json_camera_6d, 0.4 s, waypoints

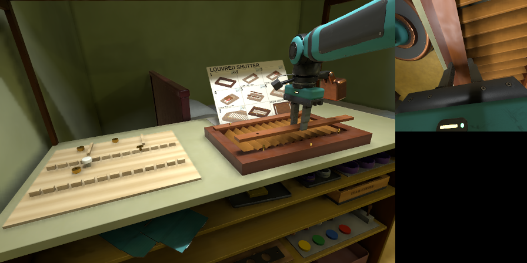R 323 -22 665, 6 93 37, -31 -34 89, 31. Base. Camera 346, -7 -93 -37
{"arm": {"position": [0.323, -0.022, 0.665], "rotation": [-0.949, 0.167, -0.268, -0.310, -0.336, 0.890], "gripper": 0.031}, "base": [0.000, 0.000, 0.000]}

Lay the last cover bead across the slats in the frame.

{"arm": {"position": [0.345, -0.005, 0.670], "rotation": [-0.949, 0.172, -0.263, -0.307, -0.329, 0.893], "gripper": 0.000}, "base": [0.000, 0.000, 0.000]}
